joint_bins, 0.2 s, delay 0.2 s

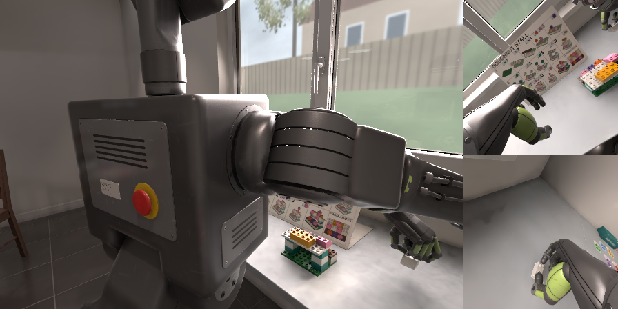R joints 63 46 -77 85 52 -111 145, 476 -367 815, 2 2 -100, -32 -95 -2, 11, tips 18 29 107, 17 64 108, 6 44 66, -10 42 59, -22 41 53. L joints 74 48 -78 134 50 -81 64, 404 104 947, 0 0 -100, -94 34 0, 40, tips 15 -19 125, 24 -74 126, 6 -74 125, -10 -40 66, -21 -39 59. Torso joints 407. Base. Camera -236 -300 1234, 80 56 -22, 56 -82 -3

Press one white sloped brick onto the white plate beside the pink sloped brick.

128 136 125 148 122 136 111 0 128 128 128 128 128 128 128 128 128 128 128 128 128 128 128 128 128 128 128 128 128 128 107 128 128 128 128 128 128 128 128 128 128 128 128 128 128 128 128 128 128 128
